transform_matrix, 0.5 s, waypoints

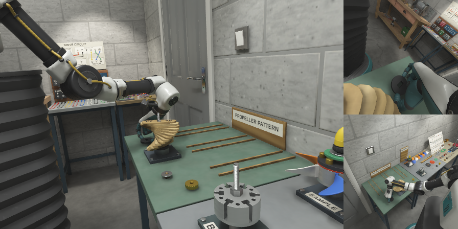R 463 -200 9, -10 1 -99, 4 100 0, 33, tips 16 14 111, 16 79 111, 7 45 63, -10 41 57, -22 41 51. Base. Camera -148 -867 322, 74 63 -22, 64 -77 -7
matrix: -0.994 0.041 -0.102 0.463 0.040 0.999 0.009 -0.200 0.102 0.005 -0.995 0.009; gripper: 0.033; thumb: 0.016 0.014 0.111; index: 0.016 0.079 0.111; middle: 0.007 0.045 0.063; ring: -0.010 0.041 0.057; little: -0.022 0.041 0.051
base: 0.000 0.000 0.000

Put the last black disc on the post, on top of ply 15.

matrix: -0.993 0.071 -0.098 0.463 0.070 0.997 0.012 -0.217 0.099 0.005 -0.995 0.111; gripper: 0.018; thumb: 0.016 0.019 0.111; index: 0.016 0.074 0.111; ring: -0.010 0.044 0.056; little: -0.022 0.042 0.050
